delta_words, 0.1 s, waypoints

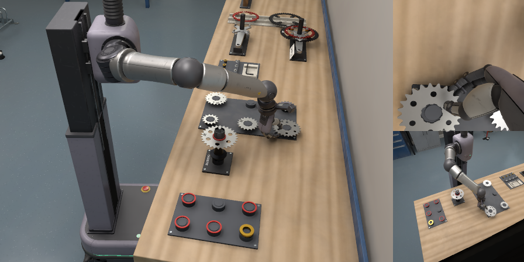R 295 892 1139, 63 64 44, -53 77 -36, 14, tips 13 26 105, 20 53 106, 5 52 106, -8 34 55. Base. Camera 916, 0 62 79, 100 0 0

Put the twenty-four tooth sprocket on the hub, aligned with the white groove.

R right 2 down 1 away 1 close 11t500505500i500494500m500494500r500500500 B501500500
